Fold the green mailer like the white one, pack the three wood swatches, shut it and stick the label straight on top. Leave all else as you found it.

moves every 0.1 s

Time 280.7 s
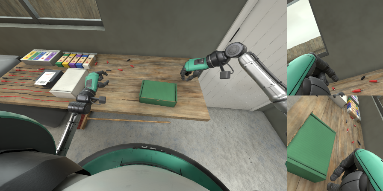C555 R556594345501599514405497532000t515537625i516556625m506543574r490540566l479539560e612563258 L447595349527562574516573434012t515473624i515434626m507457574r490460566l478461560e426593214 E508553

hold
hold
hold
B499503500
B498508500
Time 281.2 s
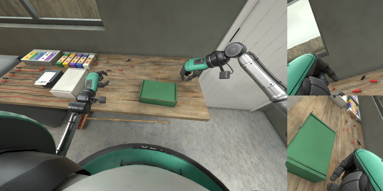C555 R556594345501599514405497532000t515537625i516556625m506543574r490540566l479539560e611563258 L446595349527562574515573434012t515473624i515434626m507457574r490460566l478461560e425593214 E508553

L499500500 B497515501
B496522501
B495528501
B494533501
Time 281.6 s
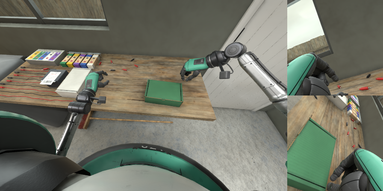C555 R556594345501599514405497532000t515537625i516556625m506543574r490540566l479539560e613563258 L446595349527562574516573434012t515473624i515434626m507457574r490460566l478461560e427593214 E508553

B493537501
B492542501
B491547501
B490551502
